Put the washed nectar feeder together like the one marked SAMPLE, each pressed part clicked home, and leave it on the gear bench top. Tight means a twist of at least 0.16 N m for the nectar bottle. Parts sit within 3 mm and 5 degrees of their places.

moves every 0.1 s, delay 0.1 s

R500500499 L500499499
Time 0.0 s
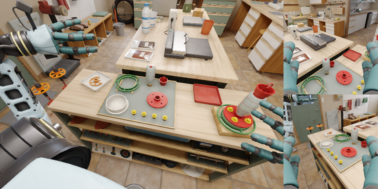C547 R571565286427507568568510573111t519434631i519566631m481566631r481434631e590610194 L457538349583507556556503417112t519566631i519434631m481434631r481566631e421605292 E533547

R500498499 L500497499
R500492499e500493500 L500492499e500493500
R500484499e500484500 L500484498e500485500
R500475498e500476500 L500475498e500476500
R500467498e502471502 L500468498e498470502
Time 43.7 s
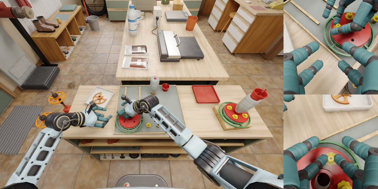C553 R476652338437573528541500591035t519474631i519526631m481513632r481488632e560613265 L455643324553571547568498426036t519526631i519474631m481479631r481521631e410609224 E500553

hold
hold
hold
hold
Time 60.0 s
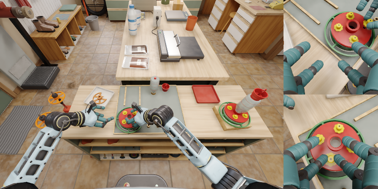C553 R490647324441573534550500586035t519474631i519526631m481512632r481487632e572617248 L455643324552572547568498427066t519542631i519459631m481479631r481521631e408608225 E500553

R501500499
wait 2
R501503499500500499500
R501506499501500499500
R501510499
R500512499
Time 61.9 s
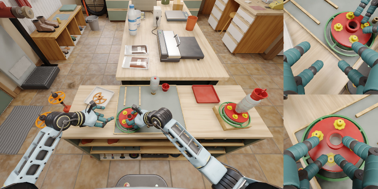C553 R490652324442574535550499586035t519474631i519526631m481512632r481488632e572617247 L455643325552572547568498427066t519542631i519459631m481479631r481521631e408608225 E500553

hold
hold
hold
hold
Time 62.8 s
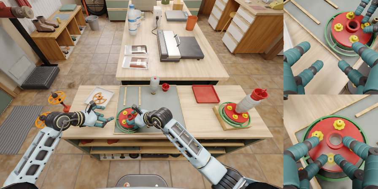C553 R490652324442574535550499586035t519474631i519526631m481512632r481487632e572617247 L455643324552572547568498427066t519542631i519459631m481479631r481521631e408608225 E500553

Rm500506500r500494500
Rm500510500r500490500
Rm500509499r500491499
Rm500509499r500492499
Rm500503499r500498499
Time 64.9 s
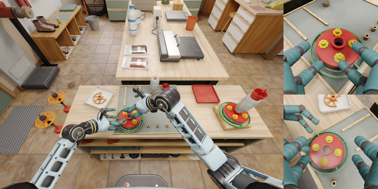C553 R493624331443574537553499585077t519453631i519547631m481547631r481453631e570615256 L472646323560554559570499429066t519542631i519459631m481479631r481521631e417611218 E500553

R532489560500510500500e497487530 L516510497507499494500
R534495563500510500500e498485530
R535497564500511500500e499483531
R536499565500511500500e498482531
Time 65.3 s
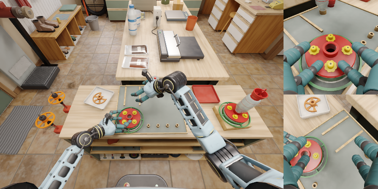C553 R503621350447574541561500579077t519453631i519547631m481547631r481453631e569611266 L477649323563545563571500429066t519542631i519459631m481479631r481521631e421612216 E500553

R536500564500511500500e498480532
R535501563500511500500e496478532
R533506561501511500500e495478530
R530512555501511500500e494479526
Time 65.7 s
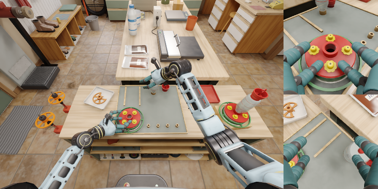C553 R514621370452574546569501572077t519453631i519547631m481547631r481453631e569605276 L478649322563545563571500429066t519542631i519459631m481479631r481521631e420612215 E500553

R523525541501511499500e493487516
R516534525501510499500
R508536512501508499500
R504531504
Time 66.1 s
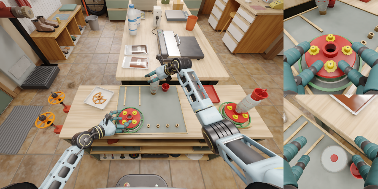C553 R521628383457574551577501564077t519453631i519547631m481547631r481453631e567600282 L478649322563545563571500429066t519542631i519459631m481479631r481521631e420612215 E500553

R502521500
hold
hold
R501501499500501500500
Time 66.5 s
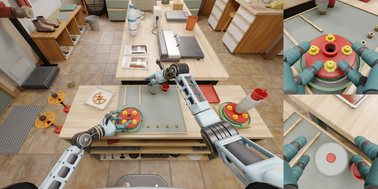C553 R521635383459574553579500562077t519453631i519547631m481547631r481453631e566601281 L478649322563545563571500429066t519542631i519459631m481479631r481521631e420612215 E500553

hold
R500500499
Rm500492500r500508500
Rm500481500r500519500
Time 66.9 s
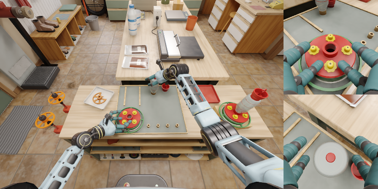C553 R522635383459574553579500561077t519453631i519547631m481547631r481453631e566601281 L478649322563545563571500429066t519542631i519459631m481479631r481521631e420612215 E500553

Rm500482500
Rm500487500r500513500
Rm500488499r500511499
Rm500483498r500516498
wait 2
Rm500485497
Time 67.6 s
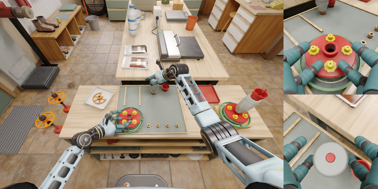C553 R521635383459574553579500561077t519453631i519547631m481533632r481466632e566601281 L478649322563545563571500429066t519542631i519459631m481479631r481521631e420612215 E500553

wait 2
R500489499 L500503499
R499479498500499500500 L500507498
R494468491500495500500 L500510498
R487464481500490500500e503500500 L500510499
R479468470500484500500e503503496 L501509499
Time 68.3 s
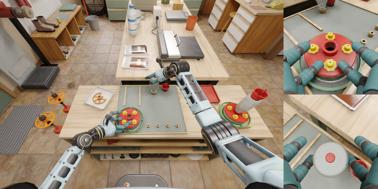C553 R521630383459575552578500562077t519453631i519547631m481533632r481466632e567600282 L478651322563545563571500429066t519542631i519459631m481479631r481521631e420612215 E500553

R473476462500479500500e502505494 L501509499
R470484458500476500500e502505493
R469490456500474501500e502505493
R469493457500474501500e501505494 Lr500501500
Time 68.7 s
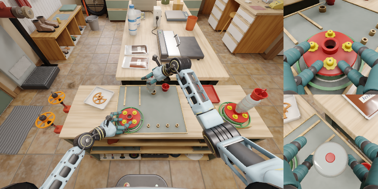C553 R514622373450574544566499575077t519453631i519547631m481533632r481466632e568602280 L478653323563545564571500430066t519542631i519459631m481479631r481521631e420612217 E500553

R468494457499474501500e500504495 L500505499499500501500
R468495456499474500500e498504497 Lr500502501
R468494456499473500500e496502498
R468494456500473500500e495502499 Lm500500501
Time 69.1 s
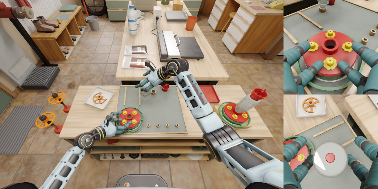C553 R504620360440574529543500590077t519453631i519547631m481533632r481466632e568604279 L477653323563545564571500430066t519542631i519459631m481479631r481521631e420612217 E500553

R469494456500473500500e494501500
R469495456500474500500e492500501
R469495456499474501500e490500501
R469496456499474501500
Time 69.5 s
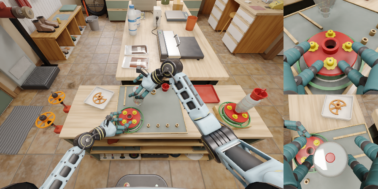C553 R494618346434575512517499599077t519453631i519547631m481533632r481466632e566604278 L477653323563545564571500430066t519542631i519459631m481479631r481521631e420612217 E500553

R470498458499474501500
R476503466499477500500
R483507476499481500500
R491507486499487500500
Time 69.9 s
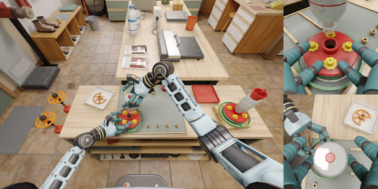C553 R485618333433574494490499600077t519453631i519547631m481533632r481466632e563604279 L477653323563545564571500430066t519542631i519459631m481479631r481521631e420612217 E500553

R496505493
hold
hold
hold
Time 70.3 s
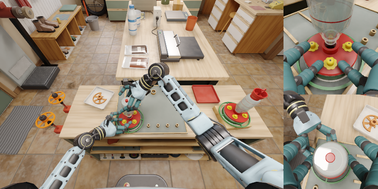C553 R483620330434574486479500598077t519453631i519547631m481533632r481466632e562603280 L478653323563545564571500430066t519542631i519459631m481479631r481521631e420612217 E500553

hold
hold
hold
R499500500
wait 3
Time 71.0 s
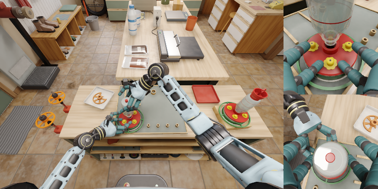C553 R482620330434574486479500598077t519453631i519547631m481533632r481466632e562603280 L477653323563545564571500430066t519542631i519459631m481479631r481521631e420612217 E500553

hold
R501502500
R502505501501500500500
R502508501
R501510501
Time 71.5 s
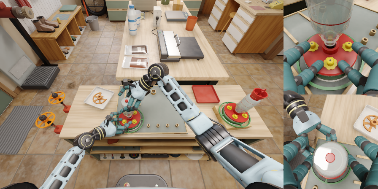C553 R482621330434574486479500598077t519453631i519547631m481533632r481466632e562603280 L478653323563545564571500430066t519542631i519459631m481479631r481521631e420612217 E500553

R501510500500501499500
R501508499500502499500
R501505500500507500500
R500503500500513500500e502510487
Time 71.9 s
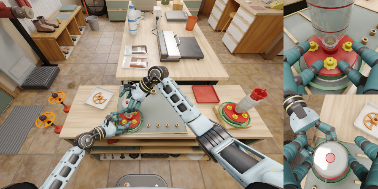C553 R483624330435575487480500598077t519453631i519547631m481533632r481466632e562604279 L477653323563545564571500430066t519542631i519459631m481479631r481521631e420612217 E500553

R500501501500519500500
R500501500500522500500
R500501501500524500500
R500501500500525500500e502514478
